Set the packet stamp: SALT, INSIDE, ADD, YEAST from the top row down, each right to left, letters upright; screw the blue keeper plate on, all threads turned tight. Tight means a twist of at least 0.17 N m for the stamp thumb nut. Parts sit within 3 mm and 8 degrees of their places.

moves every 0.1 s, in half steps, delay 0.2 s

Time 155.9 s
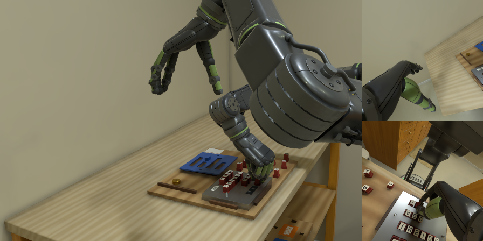C516 R550613498498599516584511446002t516534624i516557626m506545563r490543556l478542551e582558550 L505534435500600500591500459096t515512623i521394624m504394625r487393622l472396602e536525360

R503500504493500497500t500499500i500501500
R502498500t500497500i500503500
Rt501495500i500504500
hold
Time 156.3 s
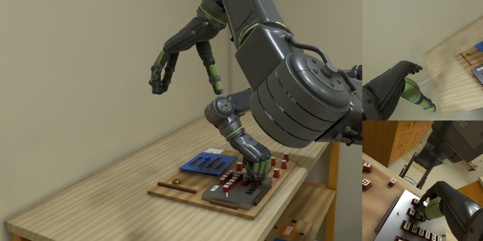C516 R550615499502600501584499446003t515534624i516558626m506545563r490543556l478542551e585562552 L505534435500600500591500459096t515512623i521394624m504394625r487393622l472396602e536525360

Rt500497500
Ri500501500
Rt500497501
R502496502
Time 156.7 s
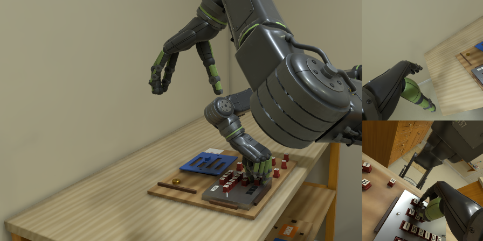C516 R550615499502600501584499446008t516531624i516562626m506545562r490543556l478542551e584562552 L505534435500600500591500459096t515512623i521394624m504394625r487393622l472396602e536525360

R502494502t501496501
R502486502
R503476506t500494500i499503500m500500502r500499502l500499501
R502470522500504500500m500499505r500499504e506480513
R500468545500508502500t499499500m500497506l501498505e517476526
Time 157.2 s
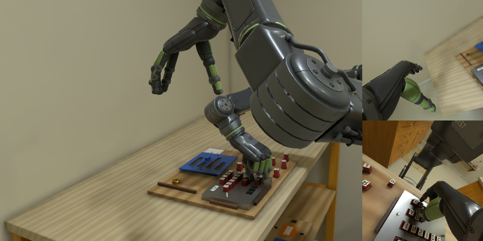C516 R550613499502600501584499446011t516528625i516563626m506545562r490543556l478542551e585561553 L505534435500600500591500459096t515512623i521394624m504394625r487393622l472396602e536525360

R498478582498512502500t499502500m500500505r500499506l501499504e533484539
R497492612498516502500t499503500m500500503l501498504e547492547
R494498629498520502500m500500502r500499505l501499503e546494543
R494500629500520502500m500500502e543496535
